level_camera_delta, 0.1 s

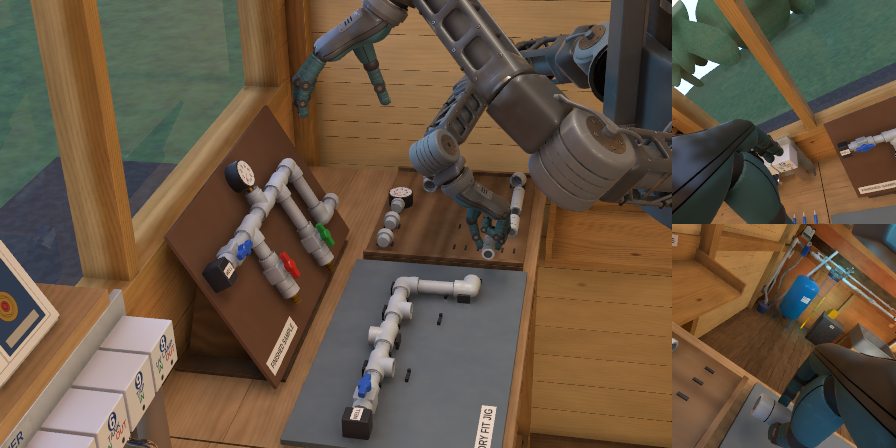R 250 1017 1782, 0 100 0, 97 0 -23, 10, tips 15 29 124, 16 63 125, 7 44 63, -10 42 56. L -17 553 1398, 0 100 0, 100 0 10, 96, tips 15 12 123, 21 -106 124, 4 -106 125, -13 -107 122. Base. Camera 1107, -2 47 88, 100 5 0

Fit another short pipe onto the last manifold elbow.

R496519493500500500490t501516496i502484495m500500500r500501500 L500500500 B500500500
